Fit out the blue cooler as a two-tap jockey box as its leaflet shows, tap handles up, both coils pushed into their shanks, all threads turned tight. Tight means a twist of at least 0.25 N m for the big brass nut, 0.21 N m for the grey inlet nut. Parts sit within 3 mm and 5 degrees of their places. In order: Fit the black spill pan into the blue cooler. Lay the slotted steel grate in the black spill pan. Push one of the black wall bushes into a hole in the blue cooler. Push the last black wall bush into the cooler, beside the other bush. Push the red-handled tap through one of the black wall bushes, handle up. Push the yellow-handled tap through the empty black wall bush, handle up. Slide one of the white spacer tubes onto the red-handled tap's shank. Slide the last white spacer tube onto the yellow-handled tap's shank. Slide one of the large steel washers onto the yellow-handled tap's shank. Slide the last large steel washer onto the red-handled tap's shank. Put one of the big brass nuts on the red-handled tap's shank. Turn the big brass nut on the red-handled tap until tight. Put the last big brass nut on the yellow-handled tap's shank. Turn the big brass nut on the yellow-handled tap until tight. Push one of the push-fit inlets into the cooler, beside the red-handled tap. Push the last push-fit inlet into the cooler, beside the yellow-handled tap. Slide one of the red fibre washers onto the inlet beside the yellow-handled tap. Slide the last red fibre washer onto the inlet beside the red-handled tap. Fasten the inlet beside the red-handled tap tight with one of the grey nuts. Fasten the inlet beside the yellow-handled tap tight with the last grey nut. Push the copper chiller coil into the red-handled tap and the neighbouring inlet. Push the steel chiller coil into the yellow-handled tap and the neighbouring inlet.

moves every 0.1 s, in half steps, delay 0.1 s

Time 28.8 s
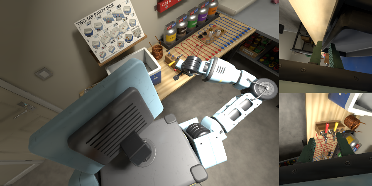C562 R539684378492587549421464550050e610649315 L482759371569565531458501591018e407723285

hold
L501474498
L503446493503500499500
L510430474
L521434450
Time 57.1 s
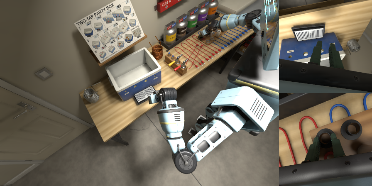C562 R630768547478586545589499545027e684679472 L489699336458587527411465472018e522675248

hold
R500490500e503488503 L527500523506502487503
R500472500 L556500550513504475509
R498440495497500501500 L581502572518506464500
R492416483493500501500 L598500584522506457506
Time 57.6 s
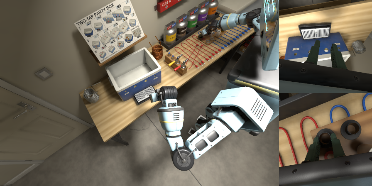C562 R630761546478587545589500545027e687675473 L499699345473590535406482472027e518683256

R484418449480500504500 L604498589523508455500
R470430412468500507500 L605498592523508454506
R463440389461500509500 L605498592523508454500
R460446381458498510500 L605496592523508454506
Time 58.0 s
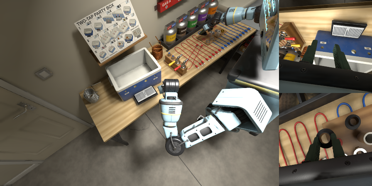C562 R624746530474592527589513543027e696668471 L522698364506586550404519478039e515695273

R460448381458498510500e520478494 L605494592523508454500
R460448381458498510500 L604492589523506454506
R459446378456498510500 L604492589525506454500
R460446376456500510500 L604494589524508452506e540574576
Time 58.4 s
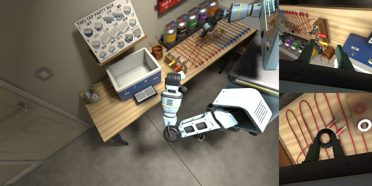C562 R616734504466594499587532537027e700664470 L546696383536569562416554489051e518708290

R459442378456500510500 L602490590524508452500
R458442380456498510500 L602490590525506454506
R458440380456498510500 L601490588525506454500
R459442378456498510500e495492502 L598490584523506455503
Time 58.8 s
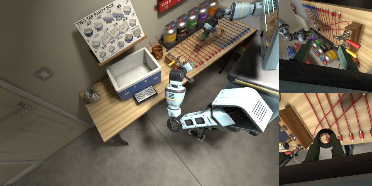C562 R607721479459586470584548525027e701664470 L568693402560540569440580505063e530722306

R459440378458498510500 L580490570519506463500
R458438380458498510500 L556494550514504474500
R458440380456500510500 L529500524508500486500
R459438382456500510500
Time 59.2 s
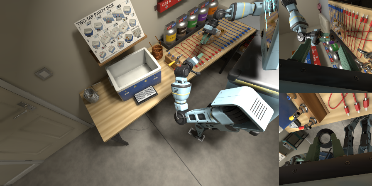C562 R600710456455573449581558512027e699663470 L581691413569520569458590515066e542730314

R459436382457500511500 L498500499
R460438385457500511500
R468450406465500508500e473502507
R477464435475500506500
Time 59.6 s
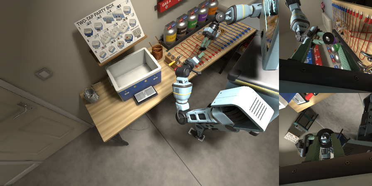C562 R591696430450549429576565492027e695664472 L581692413569519570459590516066e542730314

R485480465485500504500
hold
hold
hold
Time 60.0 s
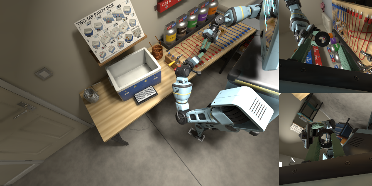C562 R589693426449544426575565488027e693664472 L581691413568519570458590516066e542730314

R500500500 L518500519500502500500
L535502538503504499497
L542502543503504499500
L535504538
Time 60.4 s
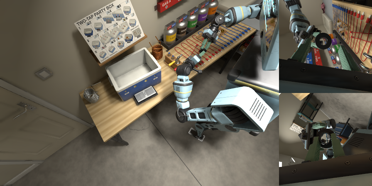C562 R589693426449544426575565488027e693664472 L586692418570518569459590518063e545730320

L527504528
L519504520
L513502510
L505502504
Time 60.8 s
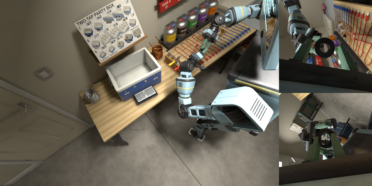C562 R589693426449544426575565488027e693664472 L591692424570518569459590518063e547730325

hold
L498500499500500500460
L498500499500500500460
L500500500500500500460
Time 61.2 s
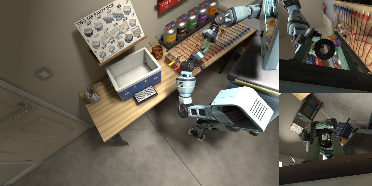C562 R589693426449544426575565488027e693664472 L591692424570518569459590518049e547730324

L500500500500500500490
L500500500500500500490
L500500500500500500490
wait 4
R500500500500500500515
hold
hold
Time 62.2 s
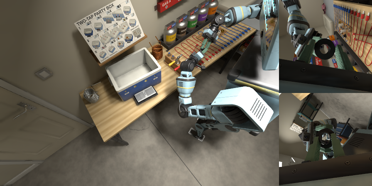C562 R589693426449544426575565488042e693664472 L591692424570518569459590518048e547730325

hold
R505494509
R515486525
R525478536
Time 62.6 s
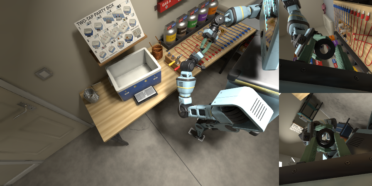C562 R590692427449544426575565488042e695664472 L591692424570518569459590518048e547730325

R528476539
R522482530
R509492515
hold
